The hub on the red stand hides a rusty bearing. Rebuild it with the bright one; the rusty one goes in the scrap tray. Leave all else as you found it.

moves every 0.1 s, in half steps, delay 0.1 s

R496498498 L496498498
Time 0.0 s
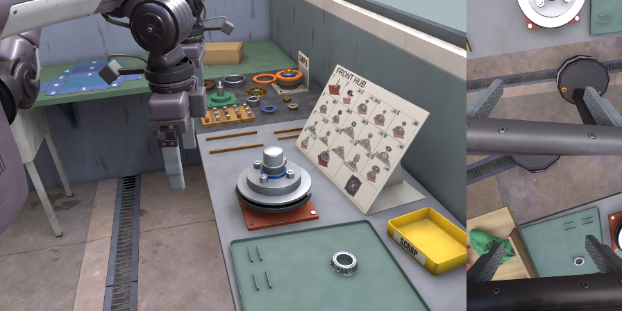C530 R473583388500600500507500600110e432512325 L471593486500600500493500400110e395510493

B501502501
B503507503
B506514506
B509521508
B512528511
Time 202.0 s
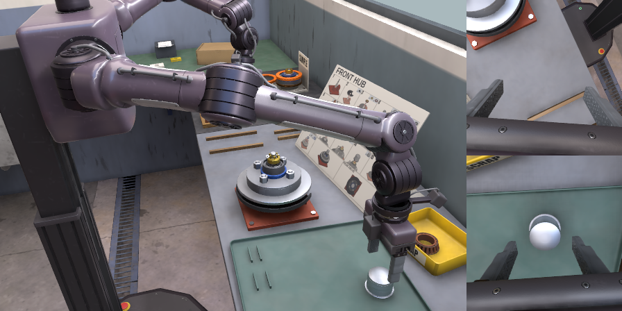C530 R563659403500600500517500402074e494563405 L496631543488594467407501536110e446543605

hold
hold
hold
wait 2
R506502496
hold
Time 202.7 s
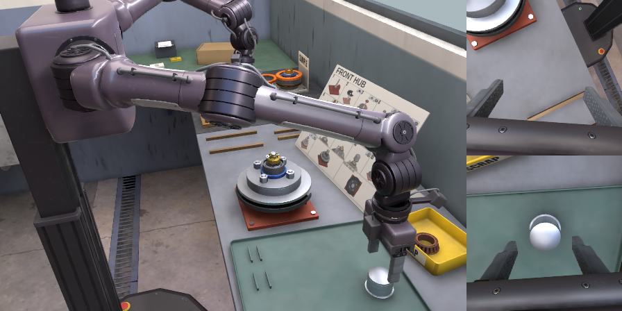C530 R563659403500600500517500401074e494563406 L496631543488594467407501536110e446543605

hold
hold
R503514499
R503528499
R504540497
R506544496
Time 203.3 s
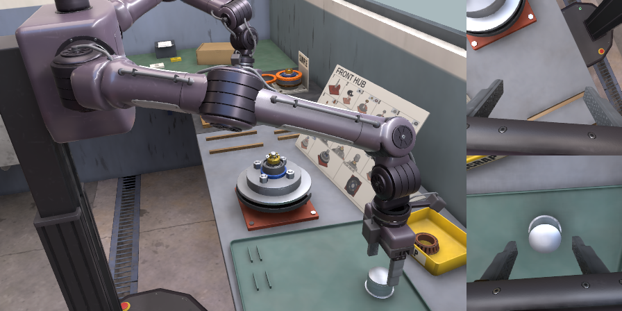C530 R563663403500600500517500401074e495567407 L496631543488594467407501536110e446543605

R504540497
R504532497
R505526498
R505522498
R505512498
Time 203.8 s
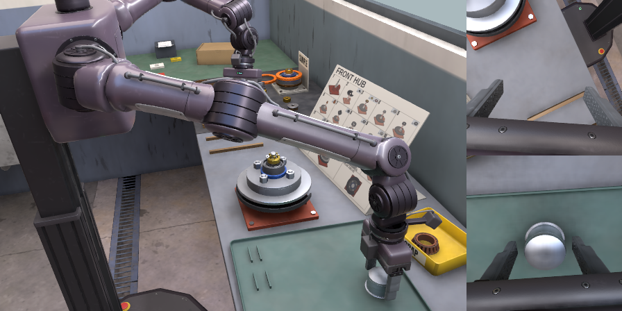C530 R563672403500600500517500401074e496573411 L496631543488594467407501536110e446543605

R505504498
hold
hold
R505502498500500500466
hold
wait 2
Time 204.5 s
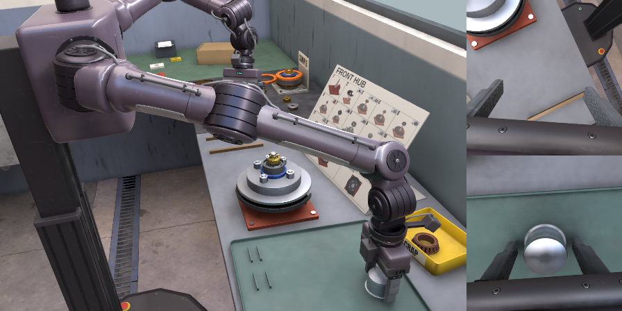C530 R563673403500600500517500401074e495573411 L496631543488594467407501536110e446543605

hold
hold
hold
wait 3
R506482496
R506458496
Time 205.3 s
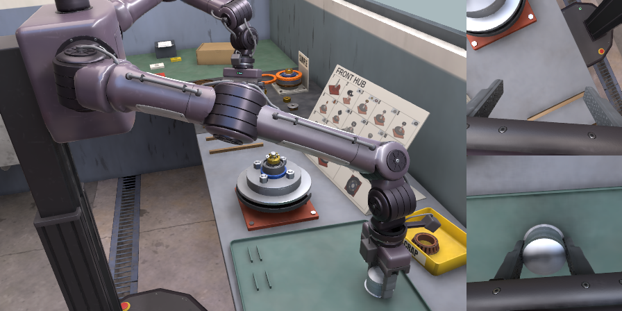C530 R563673403500600500517500401051e495572410 L496631543488594467407501536110e446543605

R504432497
R504414497
R504400497
R502394501
R498396508
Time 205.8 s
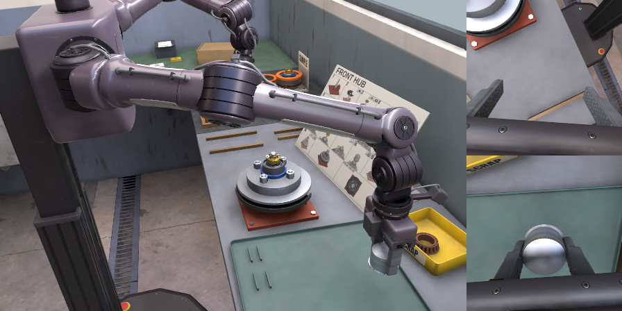C530 R563650403501600500517500401051e493557402 L496631543488594467407501536110e446543605

R492402521
R477422542
R464444562e473456469
R456468579e475464474
R450488587e482474482
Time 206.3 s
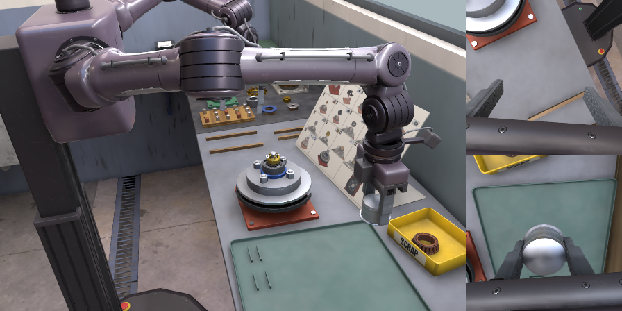C530 R556629414501600500517500401051e487545396 L496631543488594467407501536110e446543605

R448498590e487484487
R449500593e493482496
R450500591e497480505
R448500590e502486510
R448500590e506492514
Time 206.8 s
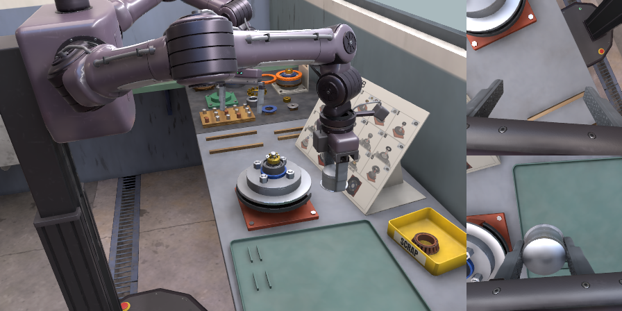C530 R543628437501600500517499401051e486541396 L496631543488594467407501536110e446543605

R448500590e511490523
R448498590e511478535
R448498590e513476540
R448500590e516486544
R450500587
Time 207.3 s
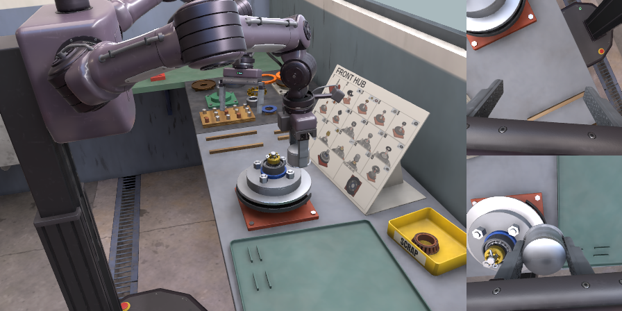C530 R525628466501600500517500401051e490536407 L496631543488594467407501536110e446543605

R456500574
R466502559
R482512536
R495520515
R498514504
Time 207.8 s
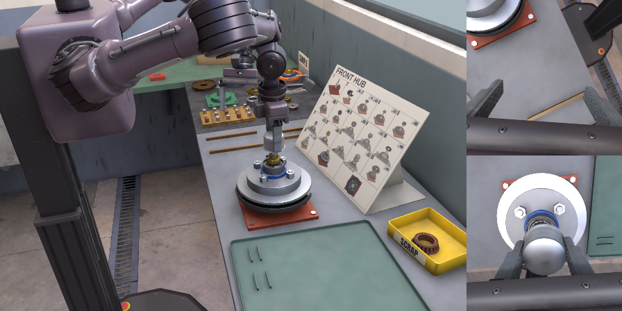C530 R516630482500600500517500401051e494538416 L496631543488594467407501535110e446543605

hold
hold
hold
hold
hold
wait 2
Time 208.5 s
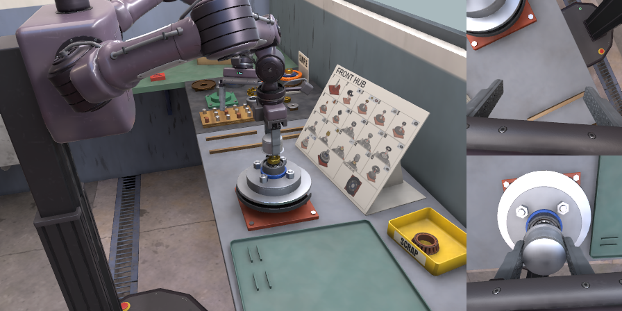C530 R515631482500600500517500401051e494538416 L496631543488594467407501536110e446543605

R503504499
R503512499
R503520499
R503522499
R503522499
R503522499
